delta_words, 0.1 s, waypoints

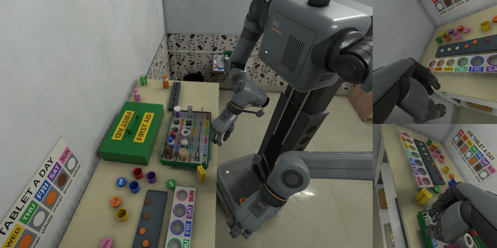R 132 673 541, 2 100 1, -83 2 -56, 16, tips 17 30 124, 25 63 125, 6 63 124, -13 41 67. L 145 637 205, 0 100 0, 80 0 60, 29, tips 17 -24 124, 26 -70 125, 6 -69 125, -13 -40 66. Base. Camera 833, -2 73 69, 100 2 0

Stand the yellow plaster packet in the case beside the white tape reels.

R left 39 down 10 near 4 tipaway 0 open 18t500490500i501510500m500510500r500500500 L left 2 down 1 near 1 tipaway 0 close 1t500501500i500500500r500500500 B500500500
